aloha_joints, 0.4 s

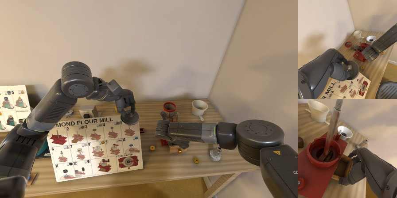R joints 78 4 -112 77 57 -94 155, 486 -46 66, 13 5 -99, 34 -94 0, 54, tips 14 0 125, 15 93 126, 6 45 63, -10 42 56, -22 41 51. L joints 50 49 -24 132 69 -97 49, 384 173 349, -7 -25 -97, -97 25 0, 7, tips 15 -31 124, 15 -61 126, 7 -45 62, -10 -43 55, -22 -42 51. Torso joints 347. Base. Camera 81 23 691, 75 19 -63, 24 -97 0
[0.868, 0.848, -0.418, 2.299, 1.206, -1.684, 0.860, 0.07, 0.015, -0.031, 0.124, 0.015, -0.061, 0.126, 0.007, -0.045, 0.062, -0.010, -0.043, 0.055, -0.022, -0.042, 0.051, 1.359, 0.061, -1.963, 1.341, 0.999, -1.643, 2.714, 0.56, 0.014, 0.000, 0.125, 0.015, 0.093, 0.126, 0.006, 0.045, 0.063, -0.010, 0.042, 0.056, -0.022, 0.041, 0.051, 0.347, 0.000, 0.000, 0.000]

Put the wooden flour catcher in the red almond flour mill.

[0.867, 0.848, -0.418, 2.299, 1.206, -1.683, 0.859, 0.00, 0.016, -0.042, 0.121, 0.017, -0.050, 0.122, 0.006, -0.045, 0.062, -0.010, -0.044, 0.055, -0.021, -0.041, 0.051, 1.324, 0.037, -1.948, 1.261, 0.920, -1.601, 2.716, 0.41, 0.017, 0.037, 0.122, 0.017, 0.056, 0.123, 0.006, 0.045, 0.063, -0.010, 0.042, 0.057, -0.021, 0.042, 0.051, 0.348, 0.000, 0.000, 0.000]
